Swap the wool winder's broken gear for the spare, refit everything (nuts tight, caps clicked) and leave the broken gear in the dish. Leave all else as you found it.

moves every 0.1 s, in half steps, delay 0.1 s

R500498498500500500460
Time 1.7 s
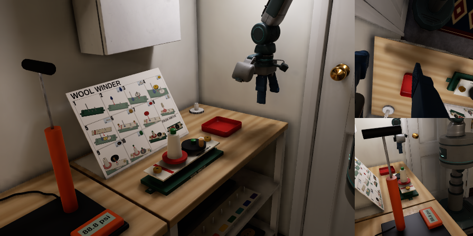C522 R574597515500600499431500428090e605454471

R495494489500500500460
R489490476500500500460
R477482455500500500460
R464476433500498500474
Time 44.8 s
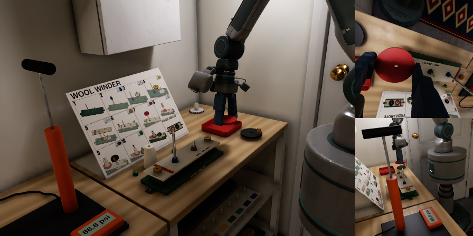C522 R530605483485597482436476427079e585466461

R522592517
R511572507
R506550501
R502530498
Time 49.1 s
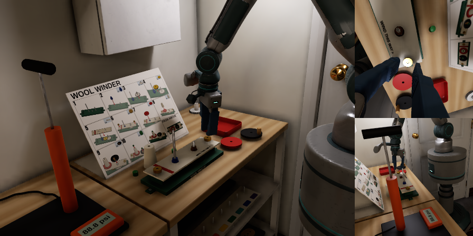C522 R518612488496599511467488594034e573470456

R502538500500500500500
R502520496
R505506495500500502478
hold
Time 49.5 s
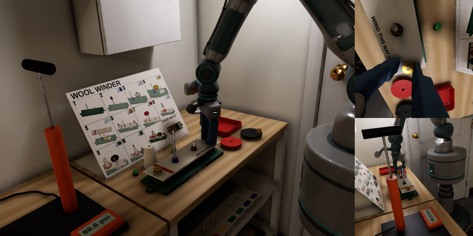C522 R518619488496599511468488594033e567474458

R504498497500500500500
hold
hold
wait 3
R500498498500476500500
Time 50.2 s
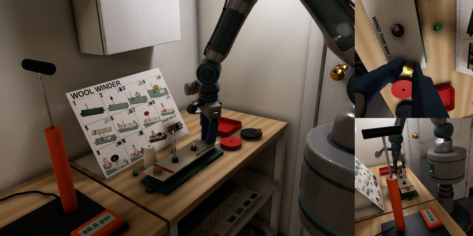C522 R518619487496599511468488594023e568474458

R496498498500450500500
R495498495500424500500
R493498493502408502500
R495498491502400502500
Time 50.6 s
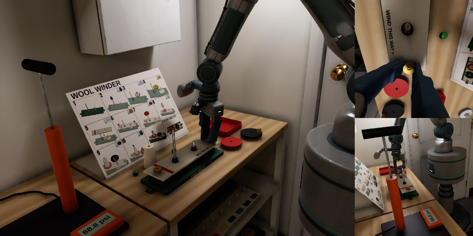C522 R517619487493599509440489579023e568474459

R497498490500398500500
R499498488500396500500
R501498488500394500500
R504498486502392500500
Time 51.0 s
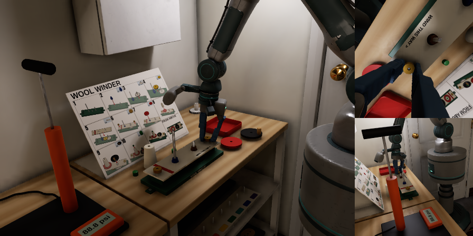C522 R516619485488599502403488520023e569474460

R508498487502386500500
R510498487500382500500
R513498490498382500500
R515498492500382498500
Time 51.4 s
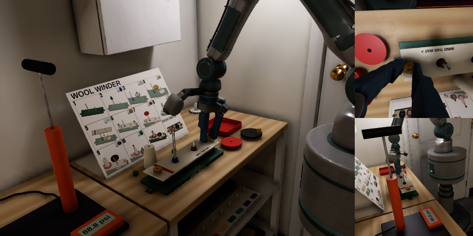C522 R516619483490599494418488444023e569475462

R517498494500382498500
R519498496500382498500
R518498500500382498500
R518498502500382498500
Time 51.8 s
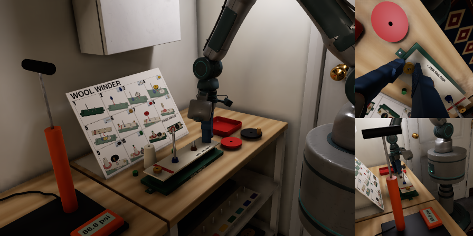C522 R518619481498599488487488402023e568476463

R517498506502382498500
R517498508502382498500
R515498512502380498500
R512498514502382498500
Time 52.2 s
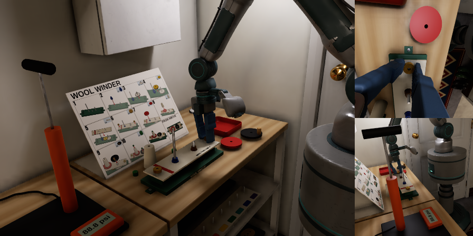C522 R521619482507599490565488425023e566477462

R508498515502382500500
R506498515502382500500
R502498516504382500500
R500498516504382500500
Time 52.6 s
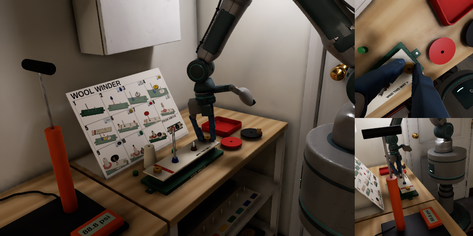C522 R522619484512599499599488499023e565477461

R496498514504382500500
R495498511502388500500
R495498509502410500500
R495498505502436500500
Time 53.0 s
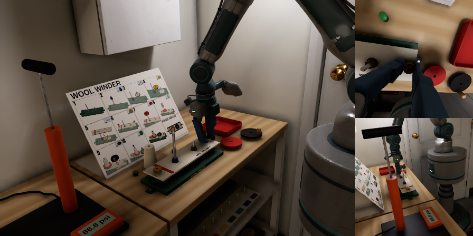C522 R521619486508599508568488573023e565476459

R500498504502468500500
hold
hold
R502498502502500500511
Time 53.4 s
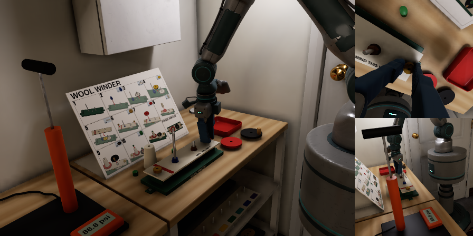C522 R521619487506599510543488589023e566475458

hold
hold
hold
R502498498500502500500
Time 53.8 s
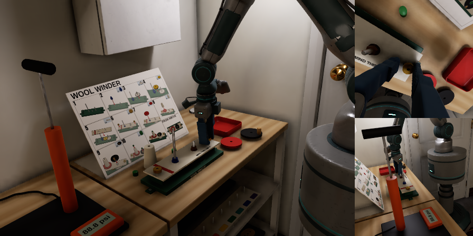C522 R521619487506599511543488589034e566475458

R506498501500518500500
R510498501500542502500
R512498497500576502500
R513498492500604500500
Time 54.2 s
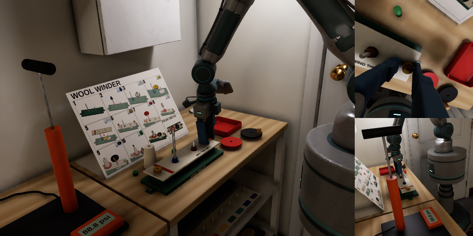C522 R521619487507599510555488583034e566476459

R510498487498620500500
R508498485498624500500
R506496483498624500500
R502496482498624500500
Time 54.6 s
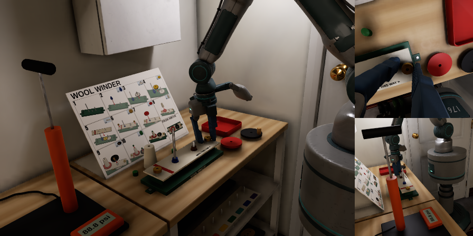C522 R523619485512599502598488518034e565476460

R496498483498624500500
R494498485498622500500
R492498487498622502500
R489498491498624502500
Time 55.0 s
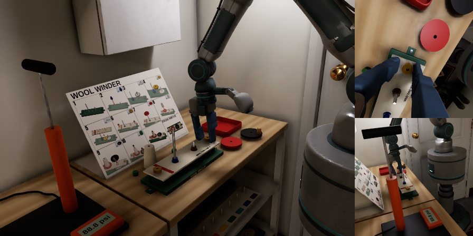C522 R522619482510599492576488436034e565477462

R487498494498624502500
R484498496500624502500
R486496500500622502500
R487496505498622502500
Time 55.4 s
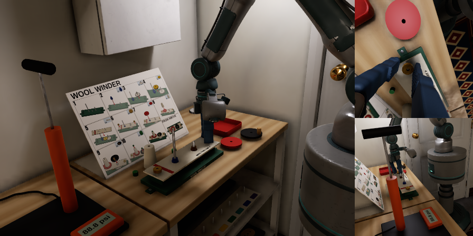C522 R519619480500599488498488401034e567476462

R487496508498624502500
R489498511500624502500
R493498511500620502500
R496498514500616502500
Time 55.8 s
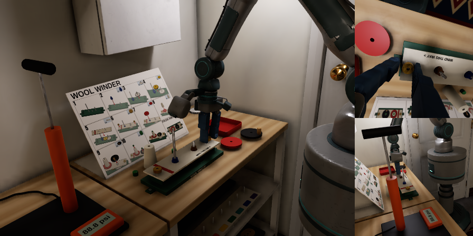C522 R516619482491599492422488439034e568475462

R498496514500610502500
R500496514500606500500
R503498512500604500500
R507498513502604500500
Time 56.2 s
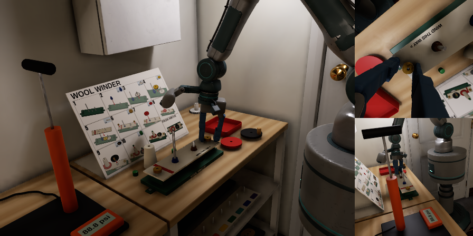C522 R516619485488599501402488513034e569474461

R511498511502604500500
R513496510500604500500
R513496510500606500500
R513498508500600500500
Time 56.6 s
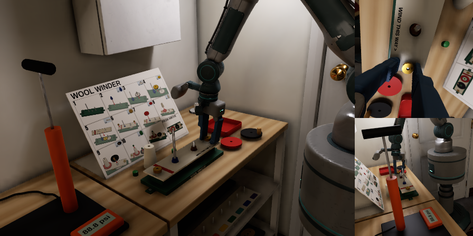C522 R517619487492599509437488576034e568474459

R512498503502584500500
R510498499502558500500
R506498497500528498500
R505498495500508498475
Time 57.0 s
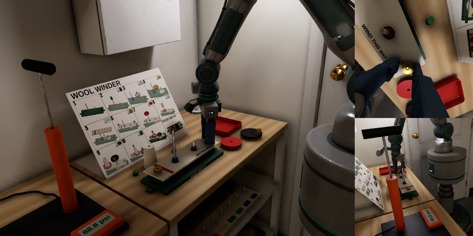C522 R519619488498599512490488599034e567474458

R502498496500500500500
hold
hold
hold
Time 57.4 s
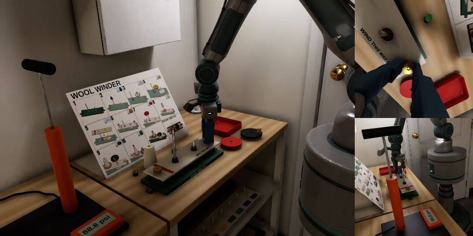C522 R519619488499599512494488599025e567475458

hold
R500496498500488500500
R498496498500464500500
R494496497500438500500
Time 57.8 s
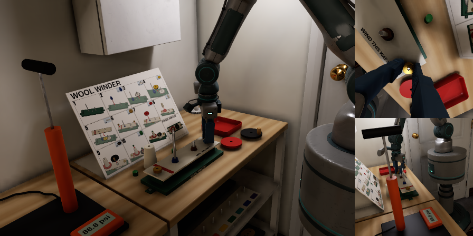C522 R519619488499599512491488599024e567475458

R493496495500414500500
R493496493500400500500
R493496491500394500500
R495496489500396500500
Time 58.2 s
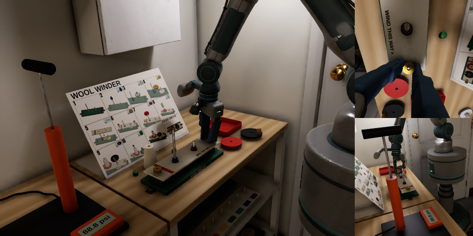C522 R517619487493599509440488579024e568474459

R497496488500396500500
R501496488500396500500
R503496488500394500500
R506496487500392500500
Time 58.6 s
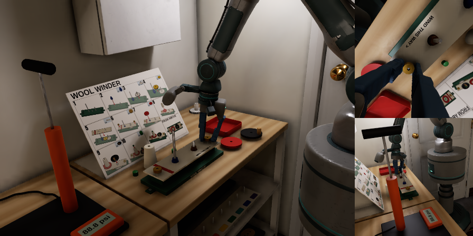C522 R516619485488599502402488517024e569474460

R508496487500388500500
R512496487500384500500
R513498490500378500500
R517498492500376498500
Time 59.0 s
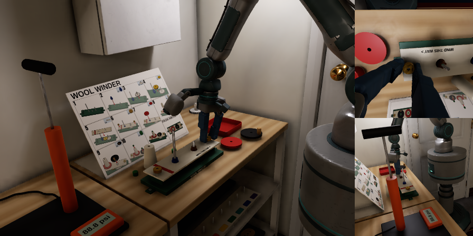C522 R516619482490599493419488442024e569475462

R519498494500376498500
R518498498500376498500
R520498502500376498500
R517498506500376498500
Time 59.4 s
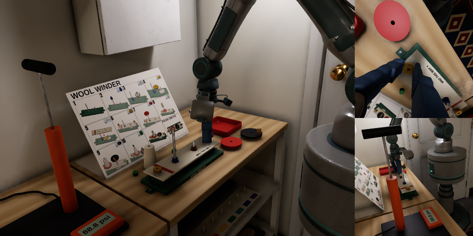C522 R519619481498599488494488401024e567476463

R517498508502376498500
R515498512502376498500
R512498514502376498500
R508498515502376498500
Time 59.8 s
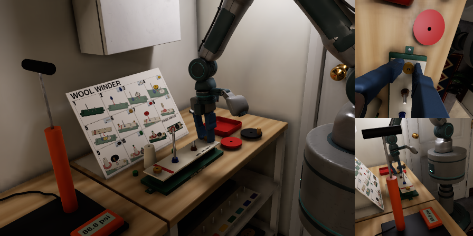C522 R521619482508599491573488433024e566477462

R506498517502378500500
R502498516502376500500
R500498516502376500500
R496498514504376500500
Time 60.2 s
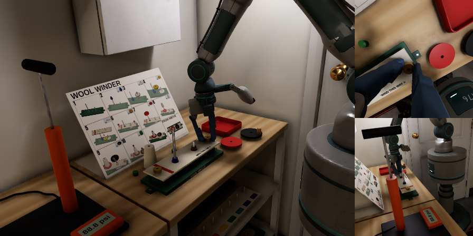C522 R522619484512599501598488514024e565477460

R495498511502382500500
R495498507502404500500
R495496505502432500500
R500498502502464500500
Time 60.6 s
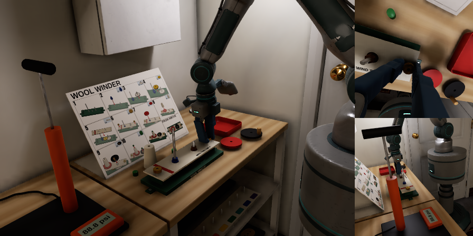C522 R521619487507599509557489581024e566476459

hold
hold
R502498500500500500510
hold
